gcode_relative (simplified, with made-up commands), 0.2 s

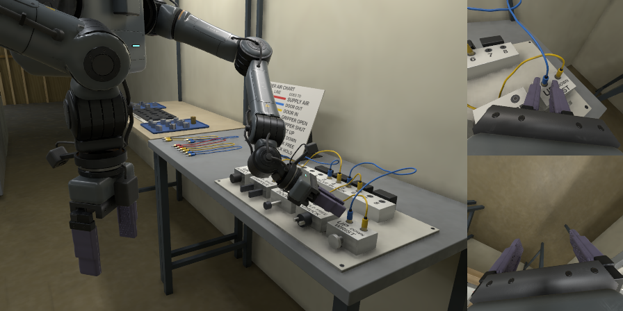R 261 -384 158, 0 0 -100, 0 100 0, 94. L 620 8 84, 87 6 -50, 6 -100 0, 22. Base. Camera 549 -805 456, -21 93 -30, 97 23 1

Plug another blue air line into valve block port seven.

T2 G91 G1 X-22.6 Y11.4 Z27.5 A0.3 B2.1 C-1.6 S21.7
